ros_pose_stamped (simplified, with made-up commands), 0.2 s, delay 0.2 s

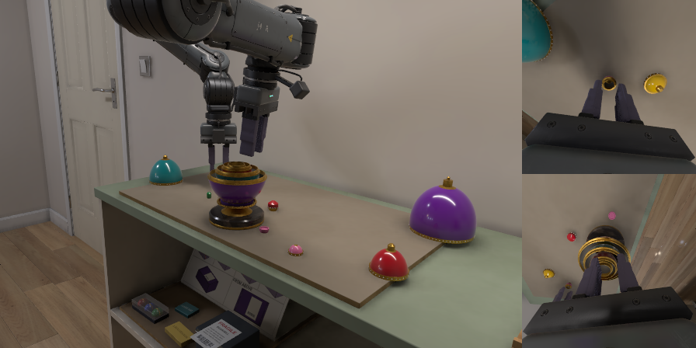R 183 -44 179, -4 13 -99, -87 -49 -3, 29. L 274 241 61, 0 0 -100, 86 -50 0, 25. Base. Camera -273 -695 335, 57 78 -26, 81 -59 2
right_pose: {position: {x: 0.1826, y: -0.0441, z: 0.1786}, orientation: {x: -0.861, y: 0.503, z: 0.051, w: 0.047}}
right_gripper: {position: 0.0290}
left_pose: {position: {x: 0.2736, y: 0.2413, z: 0.0615}, orientation: {x: 0.867, y: 0.498, z: -0.001, w: 0.002}}
left_gripper: {position: 0.0250}
base: {forward: 0.0000, left: 0.0000, turn_left: 0.000}

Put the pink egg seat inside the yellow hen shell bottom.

right_pose: {position: {x: 0.1866, y: -0.0876, z: 0.1367}, orientation: {x: -0.791, y: 0.595, z: 0.099, w: 0.099}}
left_pose: {position: {x: 0.2740, y: 0.2409, z: 0.0615}, orientation: {x: 0.867, y: 0.498, z: 0.000, w: 0.002}}
base: {forward: 0.0000, left: -0.0001, turn_left: 0.000}
